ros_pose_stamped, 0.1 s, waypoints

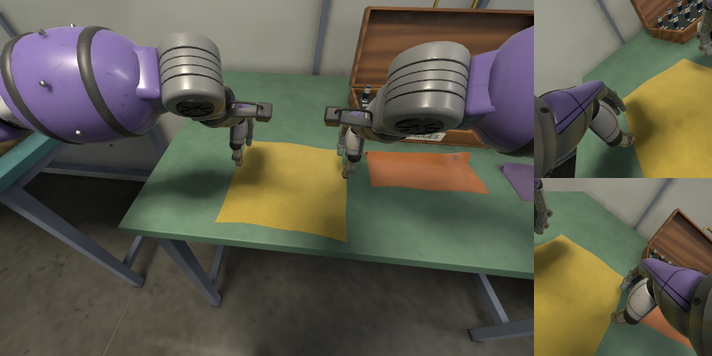R 517 -95 84, -1 0 -100, 100 0 -1, 46, tips 15 16 124, 21 77 125, 4 77 126, -12 78 122. L 519 115 84, 1 0 -100, -100 1 -1, 46, tips 15 -16 124, 21 -78 125, 4 -78 125, -12 -78 122. Base. Head 9 49. Camera 183 12 388, 65 10 -75, 15 -99 0
right_pose: {position: {x: 0.5167, y: -0.0954, z: 0.0842}, orientation: {x: -0.706, y: -0.709, z: 0.002, w: 0.004}}
right_gripper: {position: 0.0464}
right_thumb: {thumb_x: 0.0150, thumb_y: 0.0159, thumb_z: 0.1245}
right_index: {index_x: 0.0208, index_y: 0.0773, index_z: 0.1253}
right_middle: {middle_x: 0.0038, middle_y: 0.0774, middle_z: 0.1255}
right_ring: {ring_x: -0.0122, ring_y: 0.0776, ring_z: 0.1216}
left_pose: {position: {x: 0.5187, y: 0.1152, z: 0.0836}, orientation: {x: -0.704, y: 0.711, z: -0.003, w: 0.001}}
left_gripper: {position: 0.0463}
left_thumb: {thumb_x: 0.0150, thumb_y: -0.0164, thumb_z: 0.1244}
left_index: {index_x: 0.0210, index_y: -0.0776, index_z: 0.1250}
left_middle: {middle_x: 0.0040, middle_y: -0.0776, middle_z: 0.1250}
left_ring: {ring_x: -0.0124, ring_y: -0.0780, ring_z: 0.1217}
base: {forward: 0.0000, left: 0.0000, turn_left: 0.000}
head: {pan: 0.151, tilt: 0.850}

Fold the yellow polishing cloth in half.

right_pose: {position: {x: 0.5159, y: -0.0926, z: 0.0548}, orientation: {x: -0.704, y: -0.710, z: 0.001, w: 0.003}}
right_gripper: {position: 0.0465}
right_thumb: {thumb_x: 0.0152, thumb_y: 0.0158, thumb_z: 0.1238}
right_index: {index_x: 0.0207, index_y: 0.0782, index_z: 0.1247}
right_middle: {middle_x: 0.0038, middle_y: 0.0779, middle_z: 0.1248}
left_pose: {position: {x: 0.5184, y: 0.1181, z: 0.0546}, orientation: {x: -0.704, y: 0.710, z: 0.002, w: 0.003}}
left_thumb: {thumb_x: 0.0153, thumb_y: -0.0155, thumb_z: 0.1245}
left_index: {index_x: 0.0204, index_y: -0.0785, index_z: 0.1251}
left_middle: {middle_x: 0.0041, middle_y: -0.0778, middle_z: 0.1250}
left_ring: {ring_x: -0.0123, ring_y: -0.0780, ring_z: 0.1212}
base: {forward: 0.0000, left: 0.0003, turn_left: 0.000}
head: {pan: 0.152, tilt: 0.843}
